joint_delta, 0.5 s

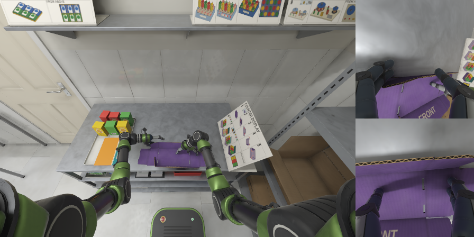R joints -11 10 79 39 -81 98, 517 -67 856, 1 -1 -100, -2 -100 1, 126, tips 0 -75 146, 12 74 146, -12 74 146. L joints 14 16 62 78 -87 68, 592 151 893, 26 -57 -78, 7 -80 60, 84, tips 0 51 146, 12 -50 147, -12 -51 146. Torso joints 747. Base. Head 0 50. Camera 109 1 1748, 64 0 -77, 0 -100 0

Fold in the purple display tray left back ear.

R496504481487503493491t500514505i500495501m500495502 L462375689502525571499t500500500i500499500m500501500 B500500500
